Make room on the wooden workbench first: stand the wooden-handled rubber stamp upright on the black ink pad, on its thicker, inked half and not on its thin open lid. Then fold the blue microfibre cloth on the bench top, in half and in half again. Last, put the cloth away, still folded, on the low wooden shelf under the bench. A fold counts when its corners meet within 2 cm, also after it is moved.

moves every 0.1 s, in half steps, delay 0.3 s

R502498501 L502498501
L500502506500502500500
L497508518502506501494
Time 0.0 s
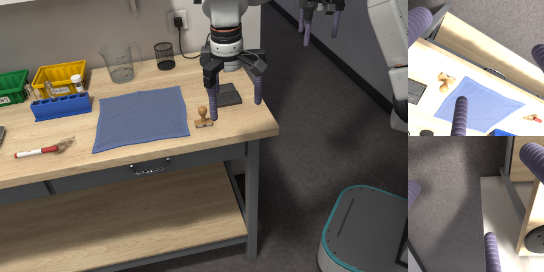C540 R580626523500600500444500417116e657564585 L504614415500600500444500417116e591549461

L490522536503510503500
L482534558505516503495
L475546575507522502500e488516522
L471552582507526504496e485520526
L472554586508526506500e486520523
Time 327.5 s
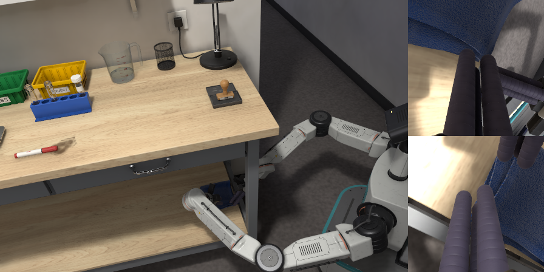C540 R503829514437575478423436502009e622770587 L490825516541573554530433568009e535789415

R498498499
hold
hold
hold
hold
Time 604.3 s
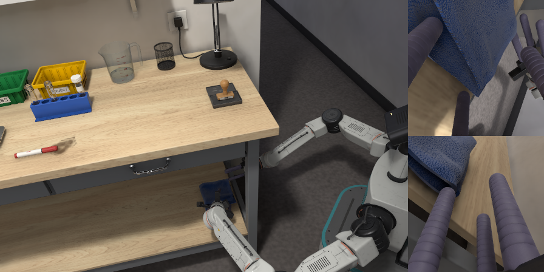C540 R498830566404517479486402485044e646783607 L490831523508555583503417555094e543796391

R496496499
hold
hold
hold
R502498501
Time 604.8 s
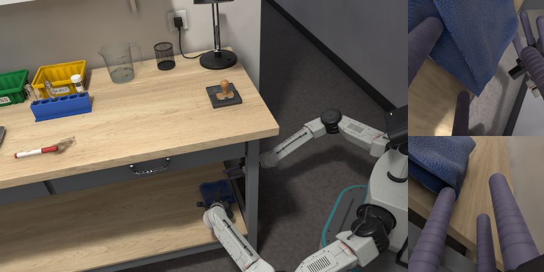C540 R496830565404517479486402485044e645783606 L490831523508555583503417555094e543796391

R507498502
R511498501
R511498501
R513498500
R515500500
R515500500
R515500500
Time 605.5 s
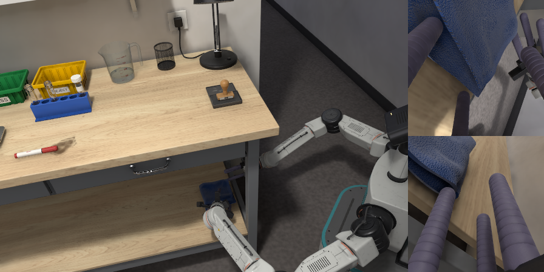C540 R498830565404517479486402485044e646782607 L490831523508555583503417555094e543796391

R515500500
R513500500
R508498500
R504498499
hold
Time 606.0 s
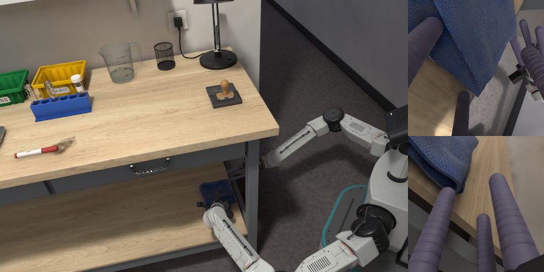C540 R502831565404517479486402485044e649782609 L490831523508555583503417555094e543796391

hold
R502492493504500499504 L502500499
R504488484508502498515 L502494499497500497500
R506480473513502494500 L502490499
R511478467519502492516 L502486501498500499497
R511474467520504492500 L502482499496500501500
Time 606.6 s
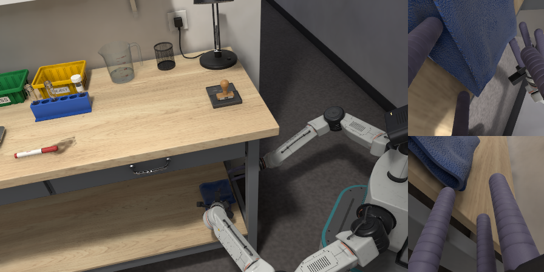C540 R503830565404518479485402484044e649780609 L490831523508555583502417555094e543796391

R510478465520506490510 L499480496492502502494
R505482463517506488500 L498480492486502502500
R502490460514506485508 L497478490478502504496e487480521
R500500458509506483500 L496476487471504507500
R498504459507506483506 L493476483468504505497
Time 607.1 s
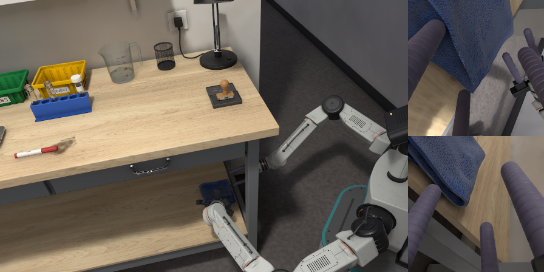C540 R505825556405527486479407469079e641756602 L490828523509559581502419559088e542794392

R497506461505506484500 L493476485470504505500
R494506466507508488500 L496480487475502506500
R492506480508508493500 L497486490481502506500
R491504490508506498504 L498490494489502503500
R491502497504506501500 L499494498494500502500
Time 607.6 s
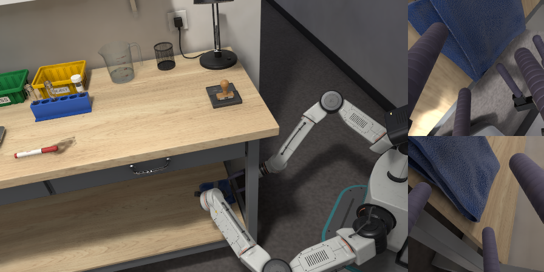C540 R505825545409541494464415463094e630736584 L488822519508577564508436576081e538786398

R491502497504508501500
R491502499502508501500
R491498499501506502500 L502498499
R492498500500506500500
R492498500500506500500
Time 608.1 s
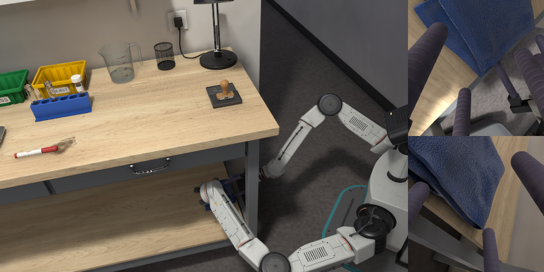C540 R502827542410544503459418460098e624731572 L488820518506583556510444582081e537782401

hold
R500498500500502500500
hold
hold
R500496500498498501500
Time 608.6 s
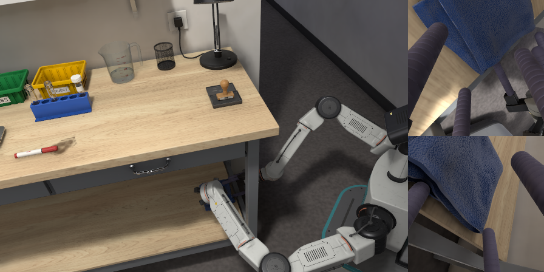C540 R500827542410544507457418462098e621731568 L488820518506583556510444582081e537782401

R500494500494496500497
R501494502489494499500
R501494502487492498500
R498494501489490499500
R496494499494492500500
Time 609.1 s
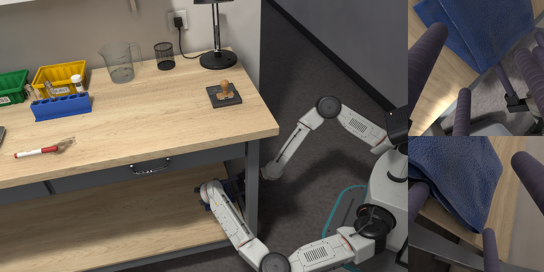C540 R500827542410544506457417464098e622732570 L488820518506583556510444582081e537782401

R494498500496494499500
R493498498498494501500
R498498499498496501500
hold
R501498502
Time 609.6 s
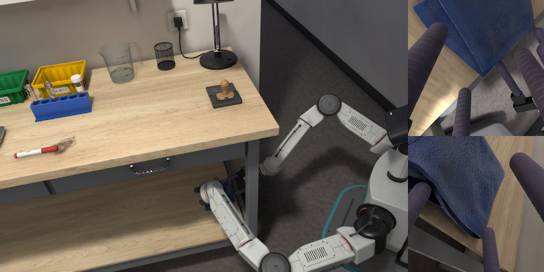C540 R499826542411545496458415467095e625735577 L488820517506583556510444582081e537782401

hold
hold
R500500500496500499500
R501506502491500499500
R501510502487498498500
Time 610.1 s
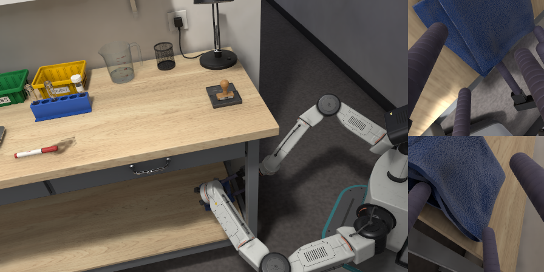C540 R498826542411545494459415467095e625736579 L488820518506583556510444582081e537782401

R500510500484498496500
R499510502484496496500
R499510502487496498500
R499508502487496498500
R500506500487496498500
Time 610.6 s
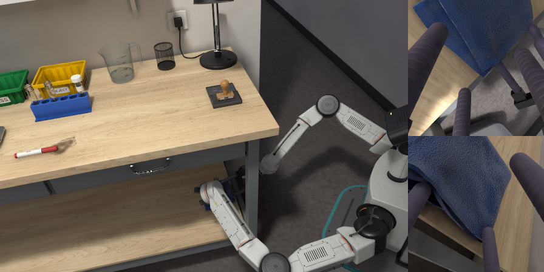C540 R498828542412546489457413475095e626741583 L488820518506583556510444582081e537782401

R501508502489498497500
R501506502493498498500
R501506502496498499500
hold
R502506499
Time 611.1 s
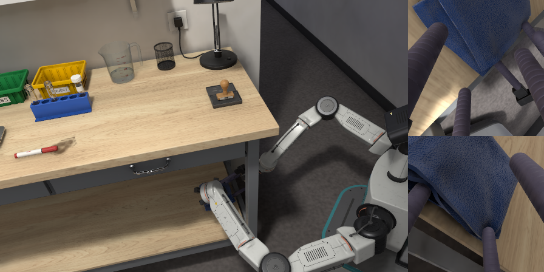C540 R497831543414547481456412484094e628748589 L488820518506583556510444582081e537782401

hold
hold
R502504499502500499500
R502504499502502499504
R501504498
R501502496499502498508
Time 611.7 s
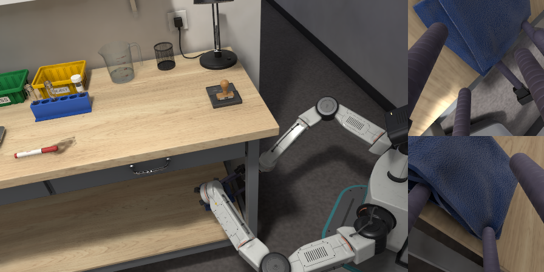C540 R497831543414546480456411485094e629750590 L488820518506583556510444582081e537782401

R500502494
R500502494500502500506
R502502493500502500500
R502504493499502498505
R500502494
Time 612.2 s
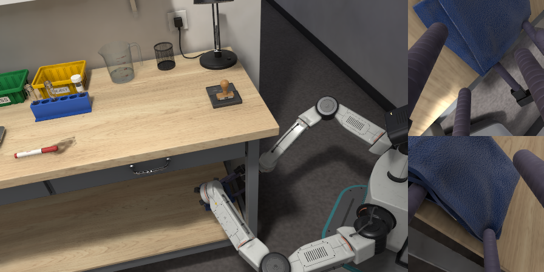C540 R497830543413547481456412485105e628748589 L488820518506583556510444582081e537782401

R500502494
R501502496500500500500
hold
hold
hold
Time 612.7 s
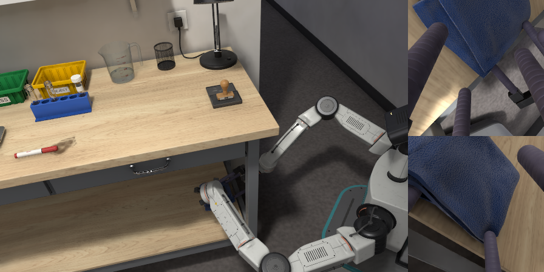C540 R497830542413547482455412486111e627746587 L488820517506583556510444582081e537782401

R501502496500500500504
R500502494
hold
R503502497
R503500497
R503498497502500499500
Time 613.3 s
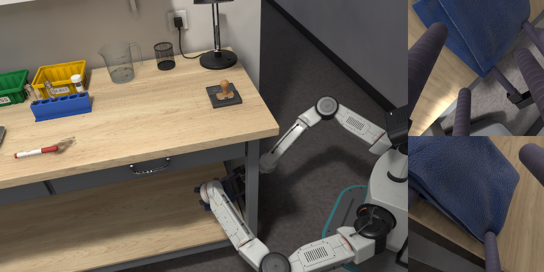C540 R497830541413547483455412486114e627747587 L488820517506583556510444582081e537782401

R504494499504498501500
R508490500507498502500
R513488502509498503500
R516486504511496503500
R516486504513496502500
R517486501514496504500
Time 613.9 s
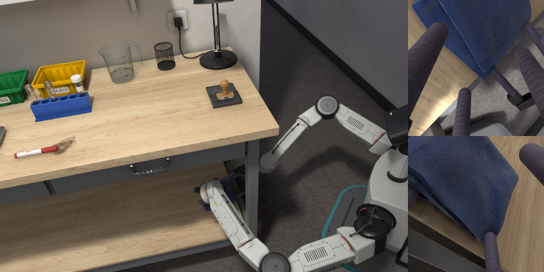C540 R498829541413547483456412484115e628745587 L488820518506583556510444582081e537782401

R518488499511498503500
R519486494504498501493
R519480482493498498500
R522478475484500496488
R522478470480502496500
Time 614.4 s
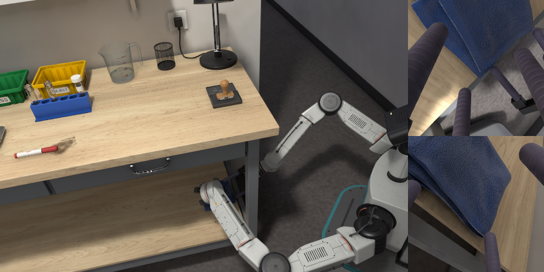C540 R502826541412546486459413472115e630739586 L488820518506583556510444582081e537782401

R523478472482502495497
R518480476484502496500
R512486484489500497500
R508494491493500498500
hold
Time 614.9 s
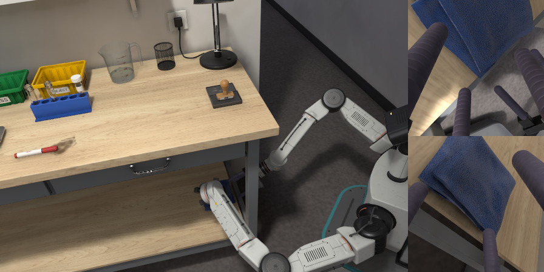C540 R508821535414547480456412483100e634736588 L488820518506583556510444582081e537782401

hold
hold
R503502503499500504495
R504504505499500509482
R507510508496500516500
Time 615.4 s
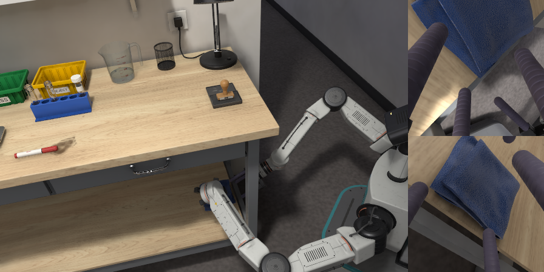C540 R510819533414547478455412489100e635735589 L488820518506583556510444582081e537782401

R510514512494500523467
R513520515494500527500e526616559
R513518515492500530486e530612549
R512520511492500530500e526610536
R507522508493502531500e515604521
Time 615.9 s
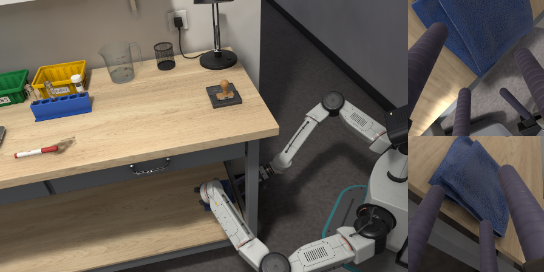C540 R511822535409534477467406492066e638749598 L488820518506583556510444582081e537782401

R504524505493502531489e509602508 Le499498502
R500526500492504534500e503610497
R500530500492504534492e503610489 Le497510505
R501528498493504531500e501598483
R501522498495504525497
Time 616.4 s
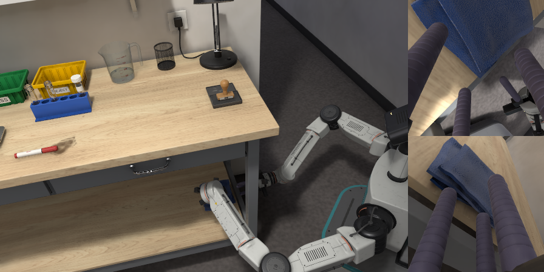C540 R513828537403507477493400498041e643776606 L488820518506583556510444582081e537782401

R501514498495502518500
R502506499497502511500
R502502499
hold
R500498500
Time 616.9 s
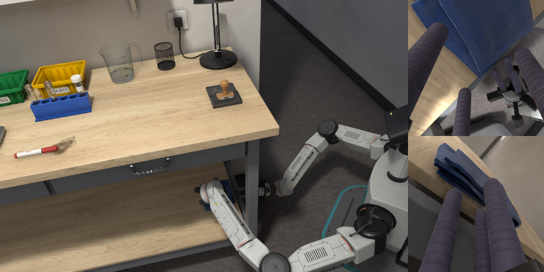C540 R513835537403484480516401503030e643797602 L488820518506583556510444582081e537783401

hold
R499496504 L502498501500502500493
R498494513503498495500 L506500505504502499500
R496490522506498492504 L509506510510504497476
R495486533507500488500 L517510516517510495500
R495486539508500485507 L523514520524514495479
R494484544510500484500 L526516523529514493500
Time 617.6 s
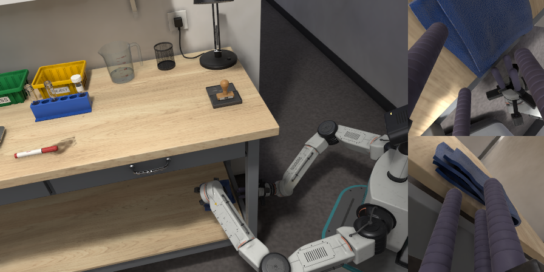C540 R513835538403484480515401503030e643797602 L488820518507582556510443582078e537783401

R494486542509498483500 L528518525531516493474
R494486542509498483500 L528518525531516493500
R493484544509500483505 L528516523529516493480
R494484544512500484500 L524514518525514494500e509544508
R492486542510500484500 L517512514518510497500e507538510
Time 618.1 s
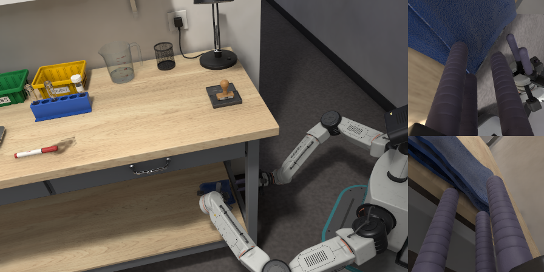C540 R511832548402499479502400495037e647785607 L494825523519567572516426565019e539791399

R488492537507500488500 L511516507510504497500
R483498528504500493500 L507516504504502499500
R482504518503500495500 L502512501
R481506512 L500510500500500500500
R482506510 L499510498
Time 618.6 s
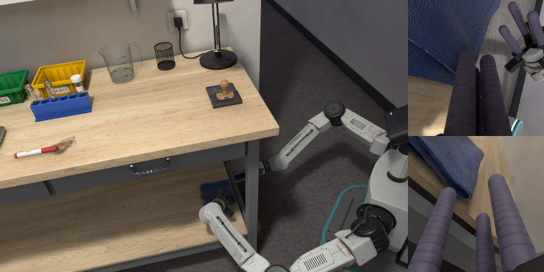C540 R508828560403515479488402486042e649772609 L499830528530551581518414548008e541800400

R488506508 L500510500
R495500504 L500510500
L502508499
hold
R500498500
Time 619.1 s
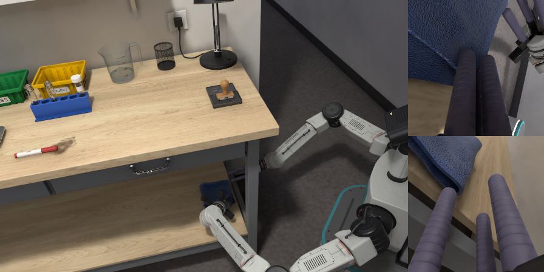C540 R503831564404517480486402485042e646774608 L500833528531550581518413547008e542802400

hold
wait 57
R496498499
R489498497
R486498496
R484498496
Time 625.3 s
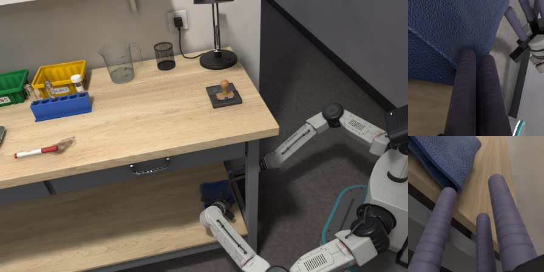C540 R503831564404517480486402485042e646774608 L500834528531550581518413546008e542802400

R484496496
R484494496
R487490498
R489488499
R492484500
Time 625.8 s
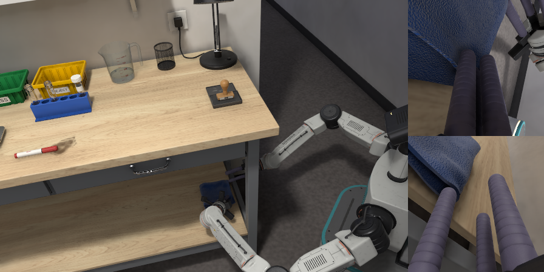C540 R499830563404517480486402485042e643774606 L500834528531550581518413546008e542802400

R492482500
R491482499
R491486499
R489486499
R489486499
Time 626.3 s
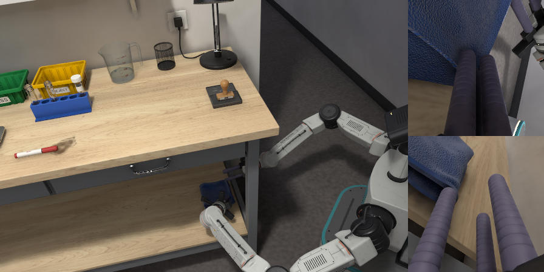C540 R496827562404517480486402485042e641773604 L500834528531550581518413546008e542802400

R490486501
R492490500
R496492499
hold
hold
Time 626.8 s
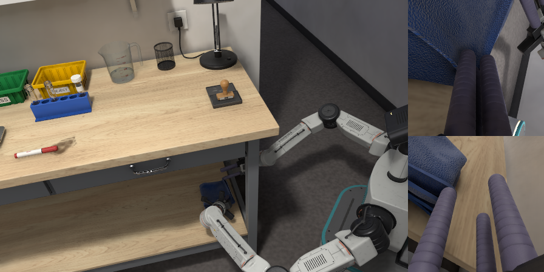C540 R493824562404517480486402485042e639771603 L500834528531550581518413546008e542802400

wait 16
R500502500
R500506500
R501510502
R501510504
R501512504
